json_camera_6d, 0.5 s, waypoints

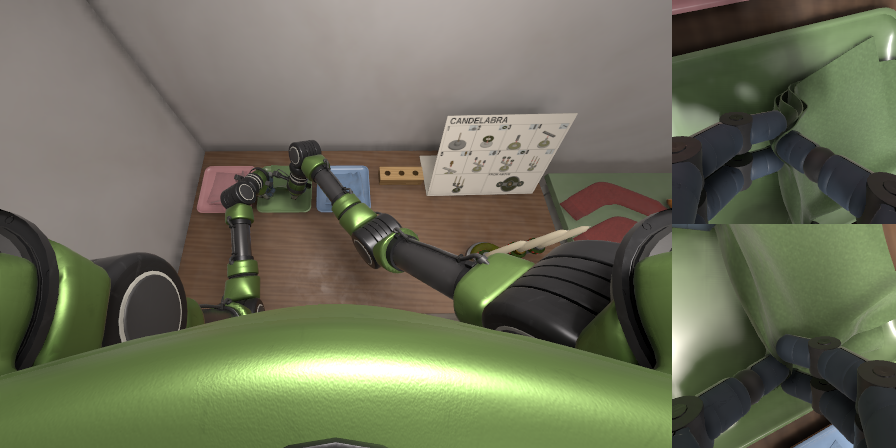R -148 -138 936, -17 0 99, 27 -96 5, 0, tips 0 -6 143, 12 4 145, -12 4 145. L -249 -138 934, 6 4 100, 27 -96 2, 0, tips 0 4 141, 12 -7 144, -12 -6 144. Base. Head 0 69. Camera 871, 0 -36 -93
{"right": {"position": [-0.148, -0.138, 0.936], "rotation": [-0.948, -0.273, -0.166, 0.269, -0.962, 0.046], "gripper": 0.000, "thumb": [0.000, -0.006, 0.143], "index": [0.012, 0.004, 0.145], "middle": [-0.012, 0.004, 0.145]}, "left": {"position": [-0.249, -0.138, 0.934], "rotation": [-0.960, -0.271, 0.070, 0.272, -0.962, 0.017], "gripper": 0.000, "thumb": [0.000, 0.004, 0.141], "index": [0.012, -0.007, 0.144], "middle": [-0.012, -0.006, 0.144]}, "base": [0.000, 0.000, 0.000], "head": [-0.002, 1.199]}

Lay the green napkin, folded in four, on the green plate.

{"right": {"position": [-0.147, -0.100, 0.931], "rotation": [-0.950, -0.280, -0.138, 0.272, -0.960, 0.072], "gripper": 0.000, "thumb": [0.000, 0.005, 0.139], "index": [0.012, -0.004, 0.141], "middle": [-0.012, -0.006, 0.142]}, "left": {"position": [-0.248, -0.100, 0.930], "rotation": [-0.958, -0.271, 0.092, 0.276, -0.960, 0.038], "gripper": 0.000, "thumb": [0.000, -0.018, 0.127], "index": [0.012, 0.012, 0.135], "middle": [-0.012, 0.012, 0.135]}, "base": [0.000, 0.000, 0.000], "head": [-0.002, 1.199]}
